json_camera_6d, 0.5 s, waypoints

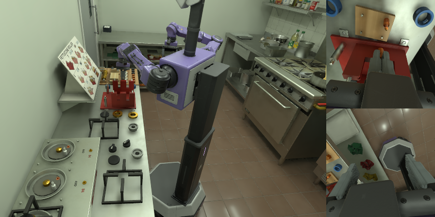R 50 -405 1573, -9 83 55, 99 13 -2, 94. L -298 -220 1499, -7 94 34, 99 2 15, 5. Base. Camera 771, 9 -83 -55
{"right": {"position": [0.050, -0.405, 1.573], "rotation": [0.088, -0.541, 0.837, 0.992, 0.126, -0.023], "gripper": 0.094}, "left": {"position": [-0.298, -0.220, 1.499], "rotation": [-0.134, -0.342, 0.930, 0.989, 0.019, 0.149], "gripper": 0.005}, "base": [0.000, 0.000, 0.000]}

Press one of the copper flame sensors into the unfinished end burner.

{"right": {"position": [0.050, -0.405, 1.573], "rotation": [0.088, -0.541, 0.836, 0.992, 0.127, -0.022], "gripper": 0.094}, "left": {"position": [-0.300, -0.279, 1.384], "rotation": [-0.245, -0.338, 0.909, 0.969, -0.053, 0.241], "gripper": 0.000}, "base": [0.000, 0.000, 0.000]}
